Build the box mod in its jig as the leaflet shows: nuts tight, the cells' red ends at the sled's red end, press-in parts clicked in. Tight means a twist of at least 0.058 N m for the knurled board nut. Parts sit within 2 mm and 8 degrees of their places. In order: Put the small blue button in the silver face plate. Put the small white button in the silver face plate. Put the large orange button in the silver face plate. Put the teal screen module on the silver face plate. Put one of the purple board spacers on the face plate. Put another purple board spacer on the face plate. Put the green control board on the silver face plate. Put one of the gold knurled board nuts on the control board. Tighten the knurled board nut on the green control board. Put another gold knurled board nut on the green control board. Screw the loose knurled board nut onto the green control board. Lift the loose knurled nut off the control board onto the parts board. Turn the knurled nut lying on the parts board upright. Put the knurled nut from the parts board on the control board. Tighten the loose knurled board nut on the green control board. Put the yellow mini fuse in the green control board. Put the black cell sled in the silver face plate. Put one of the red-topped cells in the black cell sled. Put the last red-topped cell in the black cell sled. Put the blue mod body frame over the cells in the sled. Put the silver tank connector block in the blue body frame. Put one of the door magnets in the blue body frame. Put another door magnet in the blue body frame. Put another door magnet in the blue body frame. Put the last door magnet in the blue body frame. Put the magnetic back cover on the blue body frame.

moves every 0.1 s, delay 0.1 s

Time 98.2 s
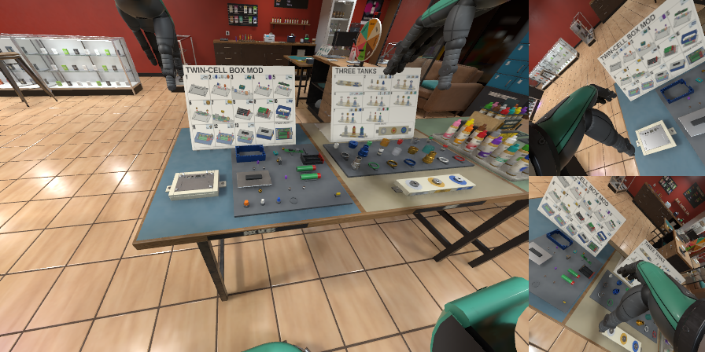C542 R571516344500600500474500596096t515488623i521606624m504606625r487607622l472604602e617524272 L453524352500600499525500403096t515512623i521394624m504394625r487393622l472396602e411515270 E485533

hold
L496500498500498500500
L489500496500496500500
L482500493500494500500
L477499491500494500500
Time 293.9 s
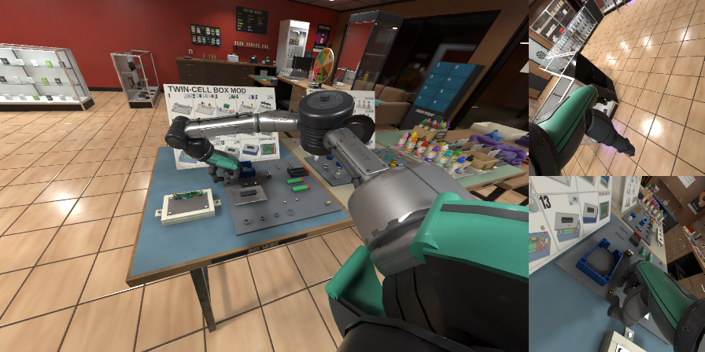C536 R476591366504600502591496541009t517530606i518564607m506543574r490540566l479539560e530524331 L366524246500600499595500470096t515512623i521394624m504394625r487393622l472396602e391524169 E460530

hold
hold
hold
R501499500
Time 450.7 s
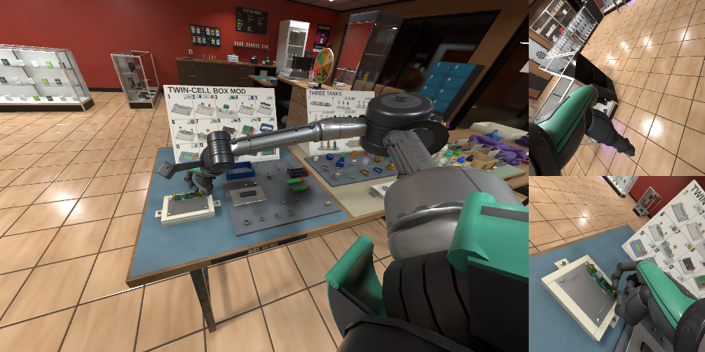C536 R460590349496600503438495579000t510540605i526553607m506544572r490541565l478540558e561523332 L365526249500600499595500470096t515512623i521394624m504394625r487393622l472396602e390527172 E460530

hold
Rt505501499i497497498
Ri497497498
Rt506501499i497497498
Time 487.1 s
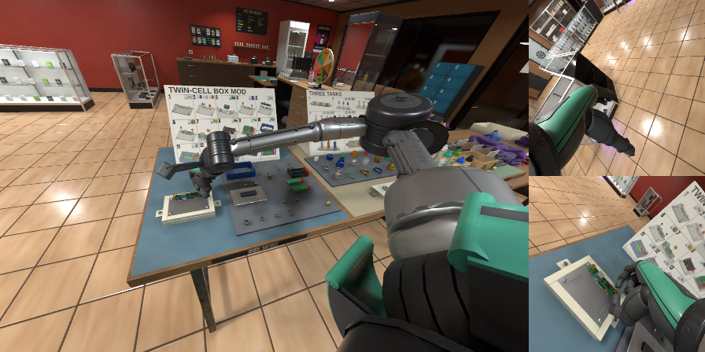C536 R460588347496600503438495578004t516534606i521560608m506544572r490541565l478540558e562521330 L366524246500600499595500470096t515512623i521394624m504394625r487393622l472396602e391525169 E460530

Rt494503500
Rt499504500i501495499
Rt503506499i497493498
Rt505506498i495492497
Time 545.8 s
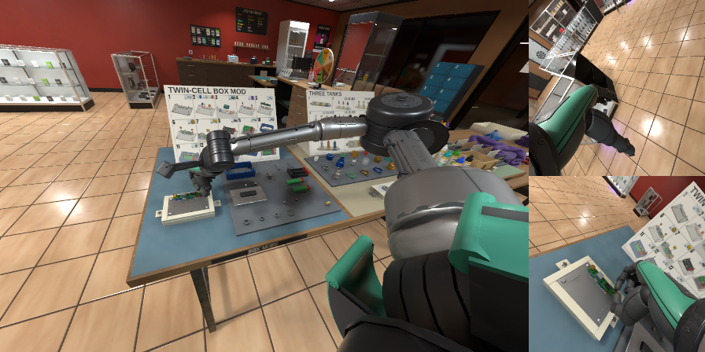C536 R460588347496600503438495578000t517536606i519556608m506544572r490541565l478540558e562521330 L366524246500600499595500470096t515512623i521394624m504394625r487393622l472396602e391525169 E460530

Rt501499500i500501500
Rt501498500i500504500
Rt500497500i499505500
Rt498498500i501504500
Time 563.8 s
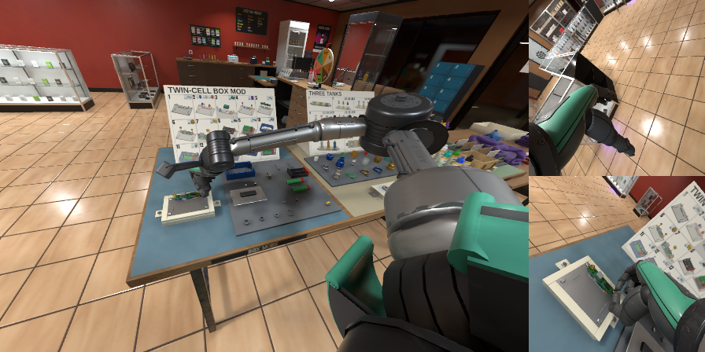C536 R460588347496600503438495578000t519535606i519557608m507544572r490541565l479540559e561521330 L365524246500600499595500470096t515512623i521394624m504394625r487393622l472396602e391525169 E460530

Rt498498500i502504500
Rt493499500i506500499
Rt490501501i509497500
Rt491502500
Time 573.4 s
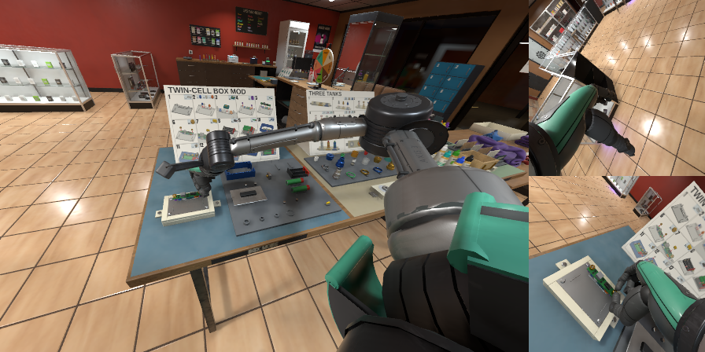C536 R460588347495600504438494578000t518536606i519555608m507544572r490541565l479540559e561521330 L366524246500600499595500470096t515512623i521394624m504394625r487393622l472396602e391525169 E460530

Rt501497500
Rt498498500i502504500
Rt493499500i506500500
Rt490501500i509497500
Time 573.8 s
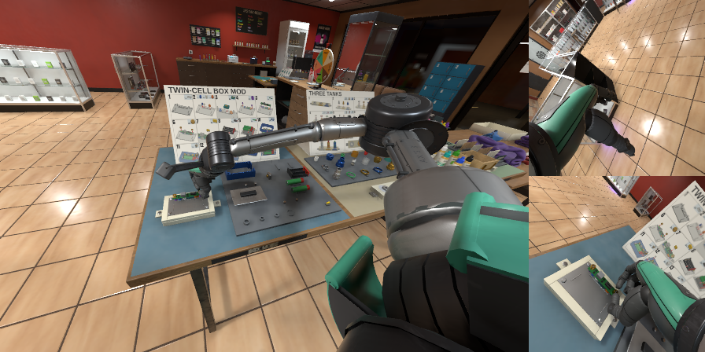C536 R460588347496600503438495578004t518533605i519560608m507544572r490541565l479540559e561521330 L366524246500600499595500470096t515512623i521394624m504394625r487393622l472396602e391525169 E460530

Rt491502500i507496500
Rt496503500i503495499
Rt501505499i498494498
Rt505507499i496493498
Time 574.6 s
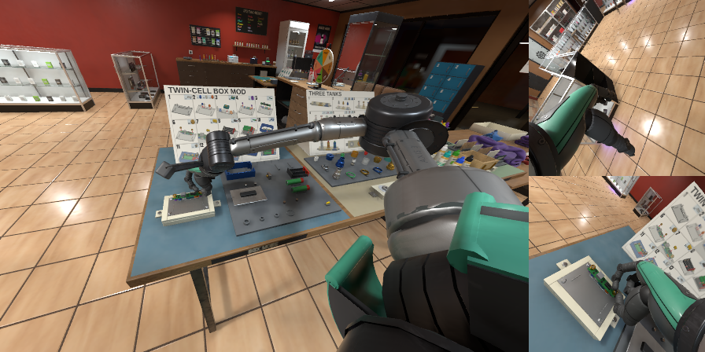C536 R460588347495600504438494578000t512537606i525554608m507544572r490541565l479540559e561521330 L365524246500600499595500470096t515512623i521394624m504394625r487393622l472396602e391525169 E460530

Rt505503498
Rt505504497i496497497
Rt505504497
Rt505504497
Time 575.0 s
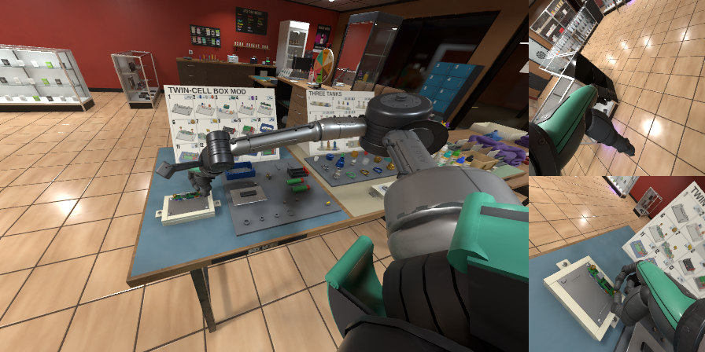C536 R460588347496600503438495578000t516536606i520556608m507544572r490541565l479540559e561521330 L366524246500600499595500470096t515512623i521394624m504394625r487393622l472396602e391525169 E460530

Ri499496498
Rt502500500i499500500
Rt502499500i499503500
Rt502497499i500505500
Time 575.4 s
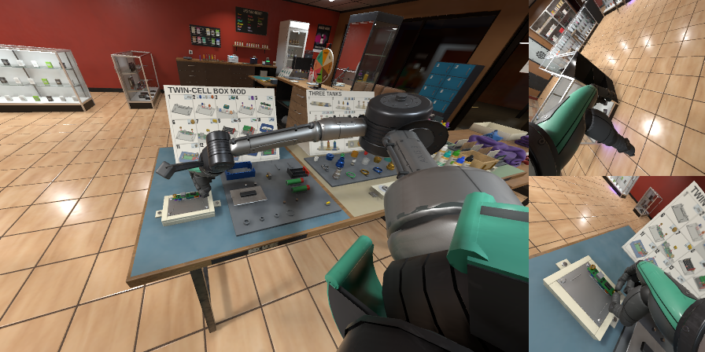C536 R460588347496600503438495578000t519535606i519556607m507544572r490541565l479540559e561521330 L365524246500600499595500470096t515512623i521394624m504394625r487393622l472396602e391525169 E460530

Rt499498500
Rt494499500i504502500
Rt491501500i508498500
Rt490502500i508496500
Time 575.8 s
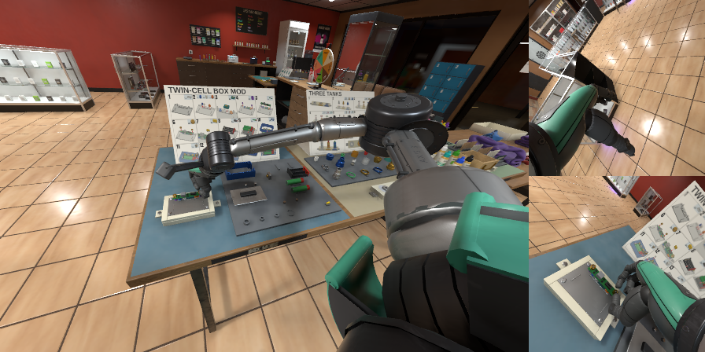C536 R460588347496600503438495578003t514534605i523560608m507544572r490541565l479540559e561521330 L366524246500600499595500470096t515512623i521394624m504394625r487393622l472396602e391525169 E460530

Rt494502500i504496500
Rt499504500i500495499
Rt504506499i497494498
Rt505506499i496493498
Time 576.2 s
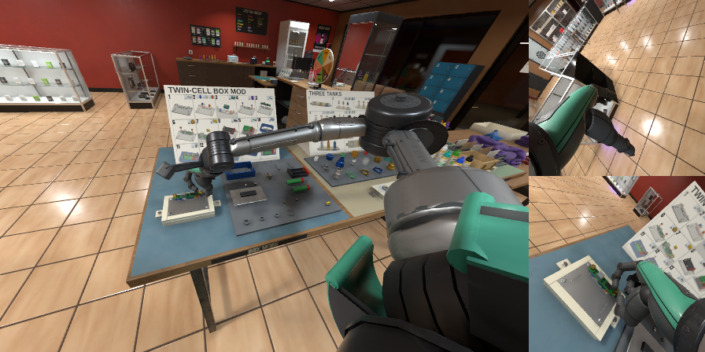C536 R460588347496600503438495578000t510538605i526553607m507544572r490541565l479540559e561521330 L366524246500600499595500470096t515512623i521394624m504394625r487393622l472396602e391525169 E460530

Rt504503499i497496499
Rt504503499
Rt505503498i497497498
Ri497497498
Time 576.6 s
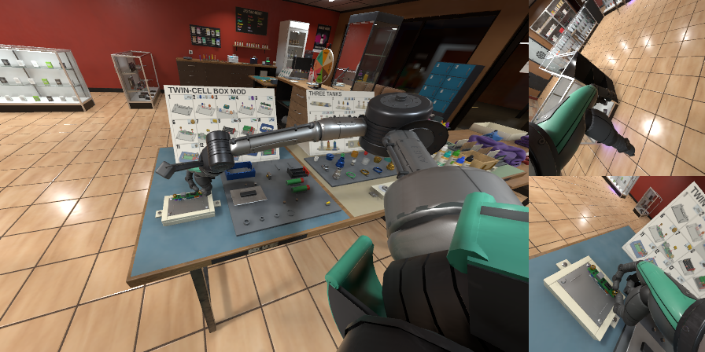C536 R460588347495600504438494578000t511538606i525554608m507544572r490541565l479540559e561521330 L365524246500600499595500470096t515512623i521394624m504394625r487393622l472396602e391525169 E460530

Rt506503498i496497498
Rt506504498
Rt506504498i497496498
Rt505504497
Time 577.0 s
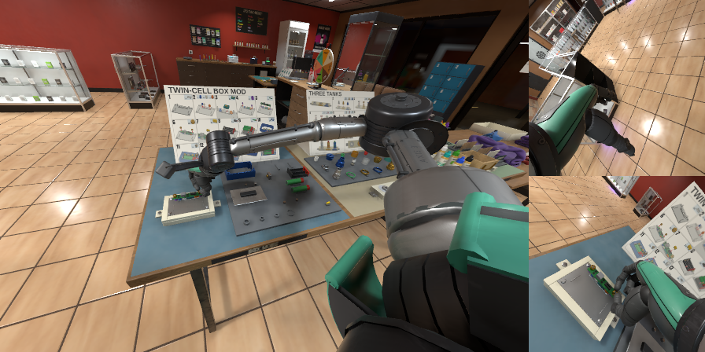C536 R460588347496600504438494578000t516536606i520555608m507544572r490541565l479540559e561521330 L366524246500600499595500470096t515512623i521394624m504394625r487393622l472396602e391525169 E460530

Rt504505497
Rt502499499i500502499
Rt502497499i499505499
Rt501497500
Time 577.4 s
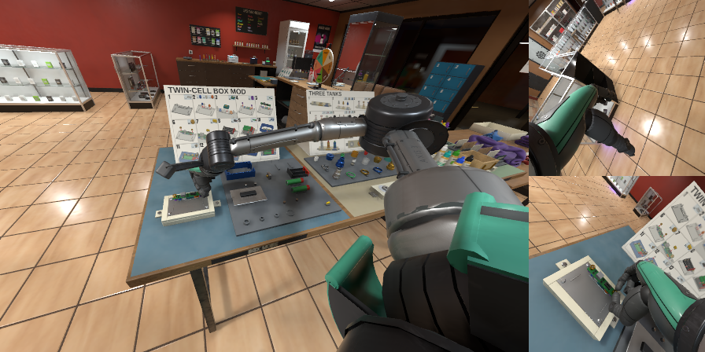C536 R460588347496600503438495578000t519536605i519556607m507544572r490541565l479540559e561521330 L365524246500600499595500470096t515512623i521394624m504394625r487393622l472396602e391525169 E460530

Rt497498500i503503500
Rt492500500i507499500
Rt489502500i509497500
Ri506496500
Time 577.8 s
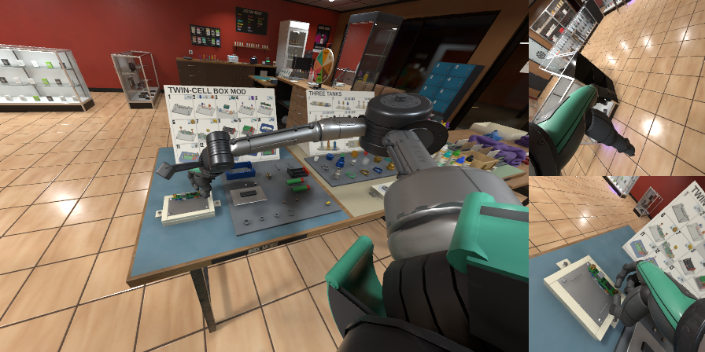C536 R460588347496600503438495578003t512534605i525559607m507544572r490541565l479540559e561521330 L366524246500600499595500470096t515512623i521394624m504394625r487393622l472396602e391525169 E460530

Rt497503500i501495500
Rt502505499i497494499
Rt505507499i496493499
Rt505505499
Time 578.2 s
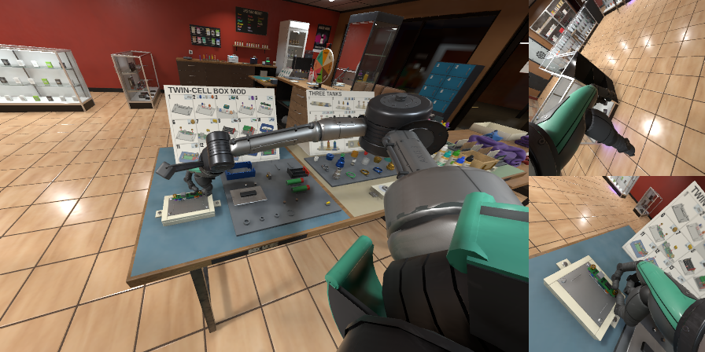C536 R460588347496600504438494578000t510538605i525553607m507544572r490541565l479540559e561521330 L366524246500600499595500470096t515512623i521394624m504394625r487393622l472396602e391525169 E460530

Ri497497498
Rt505503498
Rt505503498
Rt506503498i497497497
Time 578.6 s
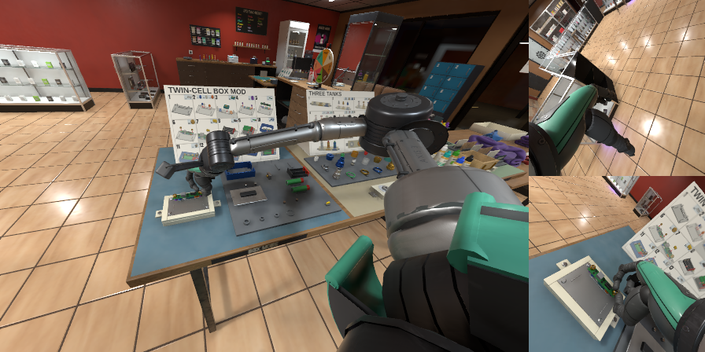C536 R460588347495600504438494578000t512537606i524554608m507544572r490541565l479540559e561521330 L365524246500600499595500470096t515512623i521394624m504394625r487393622l472396602e391525169 E460530

Rt506503498i497497498
Rt506504498i497496498
Ri498496498
Rt504504498
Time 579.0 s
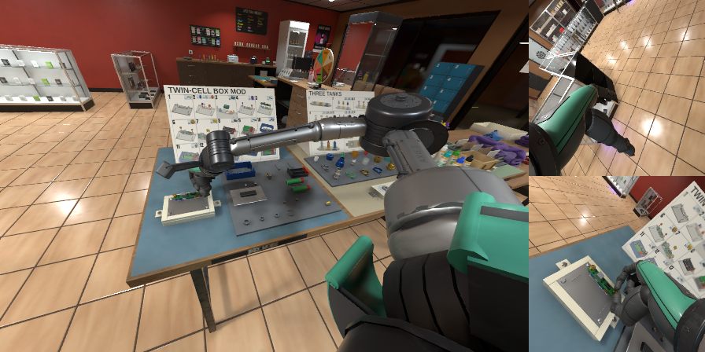C536 R460588347496600503438494578000t517536606i520556608m507544572r490541565l479540559e561521330 L366524246500600499595500470096t515512623i521394624m504394625r487393622l472396602e391525169 E460530

Rt502499500i499501500
Rt502498499i499504500
Rt502497499i499505500
Rt499498500i501504500
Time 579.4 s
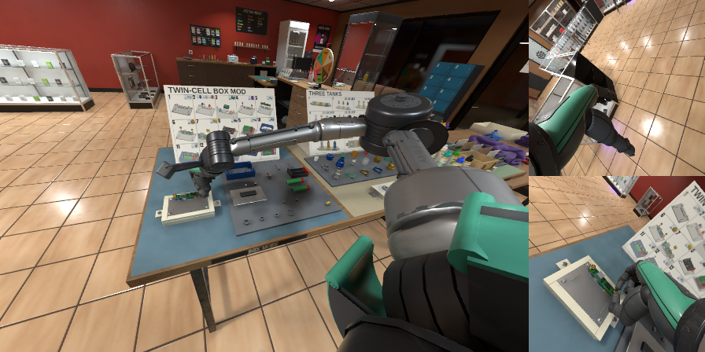C536 R460588347496600503438495578002t519534605i518559608m507544572r490541565l479540559e561521330 L365524246500600499595500470096t515512623i521394624m504394625r487393622l472396602e391525169 E460530

Rt494499500i505501500
Rt490501501i508497500
Rt490502500i508496500
Rt495503500i504495499
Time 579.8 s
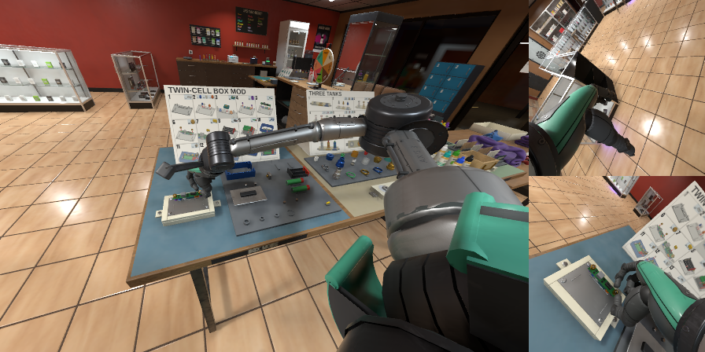C536 R460588347496600503438495578003t512534606i525559608m507544572r490541565l479540559e561521330 L366524246500600499595500470096t515512623i521394624m504394625r487393622l472396602e391525169 E460530

Rt500505499i499495499
Rt504506499i496493498
Rt505505499
hold
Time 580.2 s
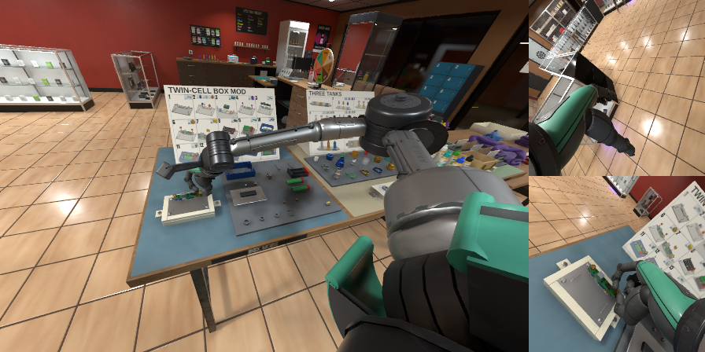C536 R460588347496600504438494578000t510538605i526553607m507544572r490541565l479540559e561521330 L366524246500600499595500470096t515512623i521394624m504394625r487393622l472396602e391525169 E460530

Rt505503499i497497498
hold
Rt506503498i496497497
Ri496496497
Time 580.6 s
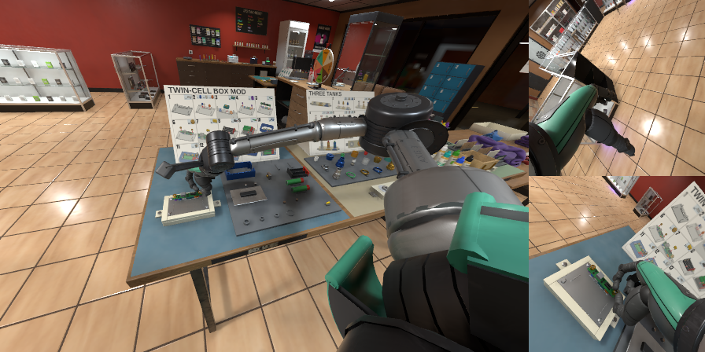C536 R460588347496600504438494578000t512537606i524555608m507544572r490541565l479540559e561521330 L365524246500600499595500470096t515512623i521394624m504394625r487393622l472396602e391525169 E460530

Rt506503497i496496497
hold
Rt505504498i499496498
Rt503500500i499500500
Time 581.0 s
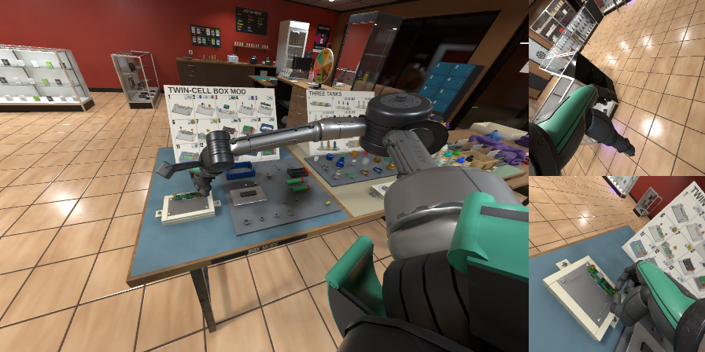C536 R460588347496600503438494578000t517536606i519555608m507544572r490541565l479540559e561521330 L365524246500600499595500470096t515512623i521394624m504394625r487393622l472396602e391525169 E460530

Rt503499500i500503500
Rt503497499i500505500
Rt500497500
Rt495498500i503502500
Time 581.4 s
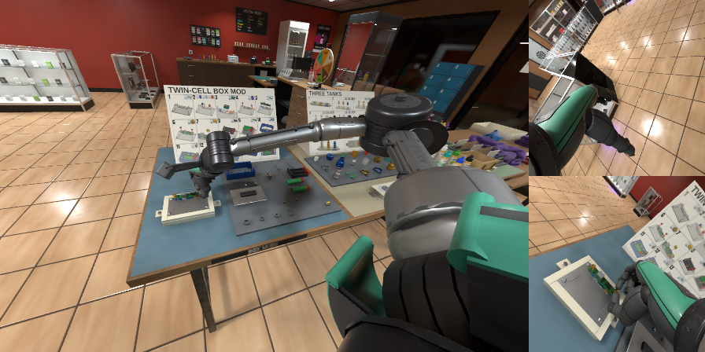C536 R460588347496600503438495578003t520534605i519559608m507544572r490541565l479540559e561521330 L365524246500600499595500470096t515512623i521394624m504394625r487393622l472396602e391525169 E460530

Rt491501500i507499500
Rt490502500i509496500
Rt493503500i505496500
Rt498504500i500495499
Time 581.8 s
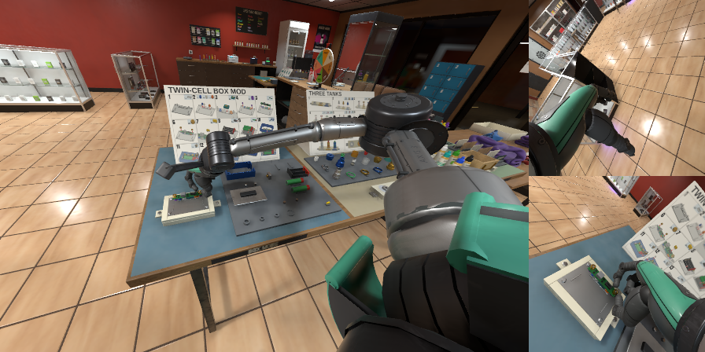C536 R460588347496600503438495578002t510535605i527558608m507544572r490541565l479540559e561521330 L366524246500600499595500470096t515512623i521394624m504394625r487393622l472396602e391525169 E460530

Rt503506499i497494498
Rt505506499i496493498
Rt505504499i497496499
hold
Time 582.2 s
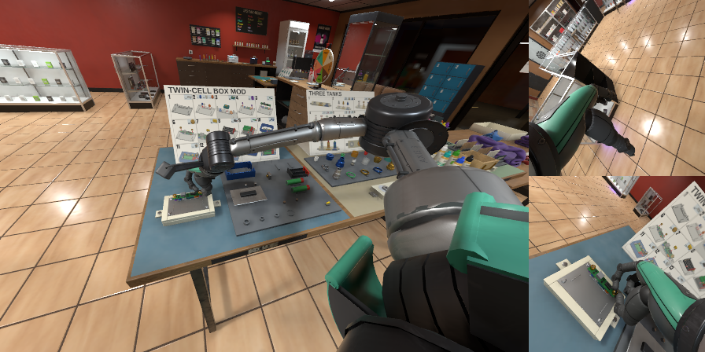C536 R460588347495600504438494578000t510538606i525553608m507544572r490541565l479540559e561521330 L366524246500600499595500470096t515512623i521394624m504394625r487393622l472396602e391525169 E460530

Rt505503498i497497498
Rt505503498
Rt506503497i497497497
Rt506503497i497497497
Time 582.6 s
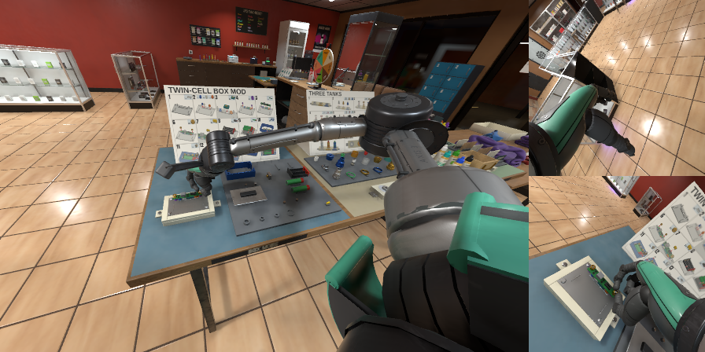C536 R460588347495600504438494578000t513537606i523555608m507544572r490541565l479540559e561521330 L365524246500600499595500470096t515512623i521394624m504394625r487393622l472396602e391525169 E460530

Rt506504497
Rt505504498i498496498
hold
Rt502499500i499501500
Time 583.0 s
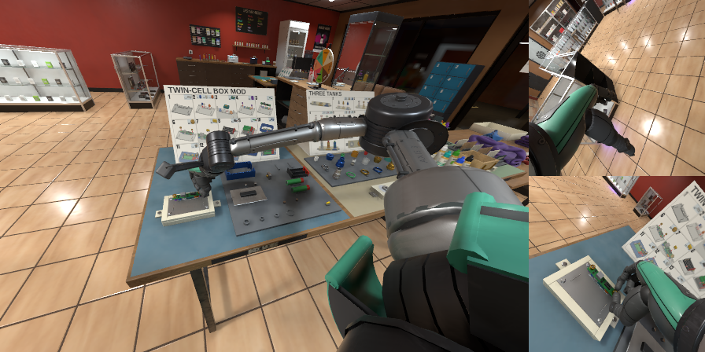C536 R460588347496600503438495578000t518536606i519556608m507544572r490541565l479540559e561521330 L366524246500600499595500470096t515512623i521394624m504394625r487393622l472396602e391525169 E460530

Rt502498499i499504500
Rt501497500i499505500
Rt497498500i502503500
Rt493499500i506500500
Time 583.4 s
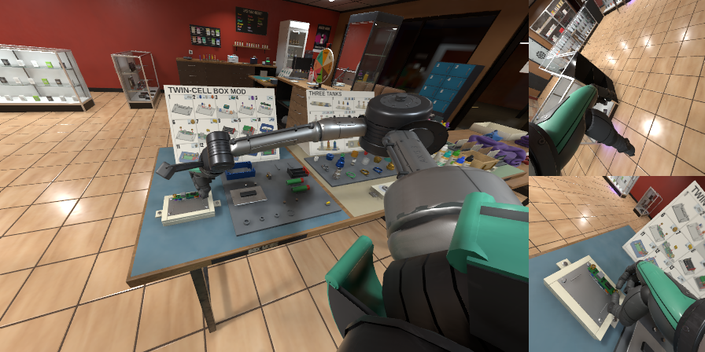C536 R460588347496600503438495578004t519534605i519560608m507544572r490541565l479540559e561521330 L365524246500600499595500470096t515512623i521394624m504394625r487393622l472396602e391525169 E460530

Rt490501500i509497500
Rt491502500
Rt496503500i503496499
Rt501505500i498494499
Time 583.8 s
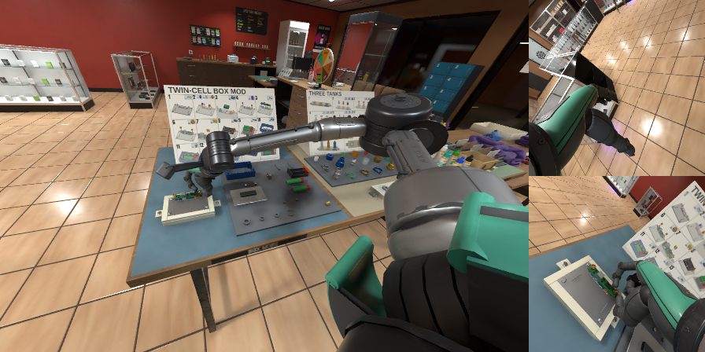C536 R460588347496600503438495578000t509535605i527557607m507544572r490541565l479540559e561521330 L366524246500600499595500470096t515512623i521394624m504394625r487393622l472396602e391525169 E460530

Rt505507499i496493498
Rt505505499
Ri497496499
Rt504503498i497496498
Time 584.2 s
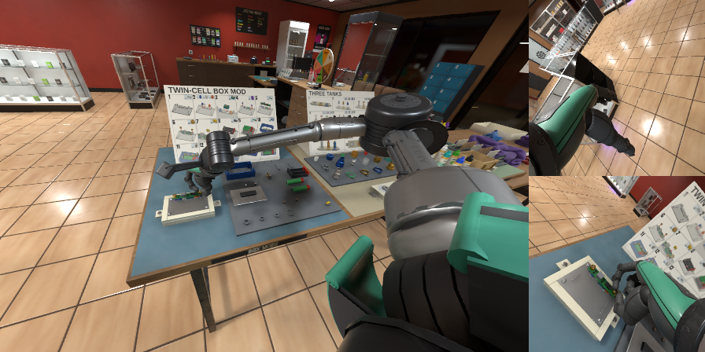C536 R460588347496600504438494578000t511538606i525554608m507544572r490541565l479540559e561521330 L366524246500600499595500470096t515512623i521394624m504394625r487393622l472396602e391525169 E460530

Rt505503498i497497498
Ri496497498
Rt506503497
Ri497496497
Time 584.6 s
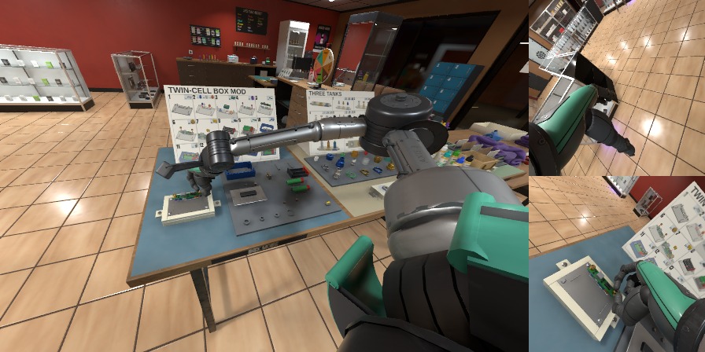C536 R460588347495600504438494578000t514536606i521555608m507544572r490541565l479540559e561521330 L366524246500600499595500470096t515512623i521394624m504394625r487393622l472396602e391525169 E460530

Rt506504498
Rt505505498i499496498
Rt503500500i499500500
Rt502499499i499503500
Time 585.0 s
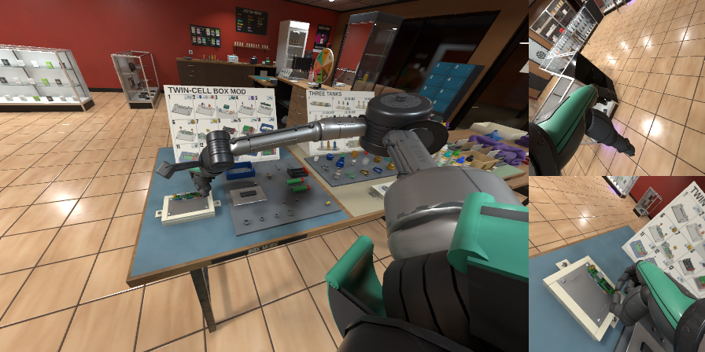C536 R460588347496600504438494578000t518536606i519555608m507544572r490541565l479540559e561521330 L366524246500600499595500470096t515512623i521394624m504394625r487393622l472396602e391525169 E460530

Rt502497499i500505500
Rt499497500
Rt495499500i504502500
Rt491501501i508498500
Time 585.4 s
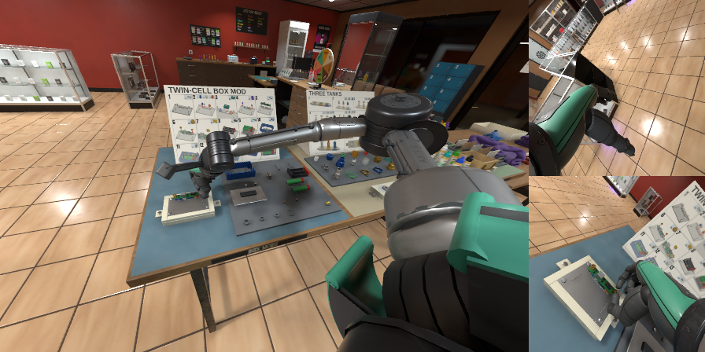C536 R460588347496600503438495578004t518533605i519560608m507544572r490541565l479540559e561521330 L366524246500600499595500470096t515512623i521394624m504394625r487393622l472396602e391525169 E460530

Rt490502500i508496500
Rt494503500i505496500
Rt499504499i500495499
Rt504506499i497494498
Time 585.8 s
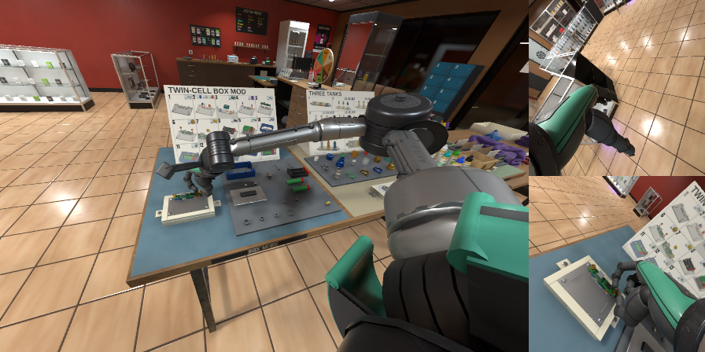C536 R460588347496600503438495578000t509536605i527556608m507544572r490541565l479540559e561521330 L365524246500600499595500470096t515512623i521394624m504394625r487393622l472396602e391525169 E460530

Rt505506499i496493498
Rt504503500i497496499
Rt504503499
Rt505503498i496497497
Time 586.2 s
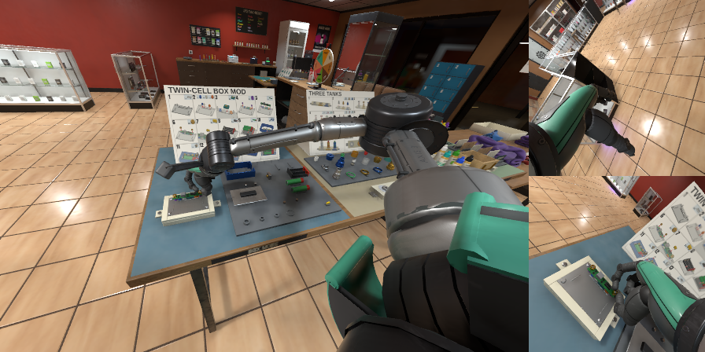C536 R460588347495600504438494578000t511538606i525553608m507544572r490541565l479540559e561521330 L366524246500600499595500470096t515512623i521394624m504394625r487393622l472396602e391525169 E460530

Rt505503498i496497497
Rt506503497
Rt506504497i497496497
hold
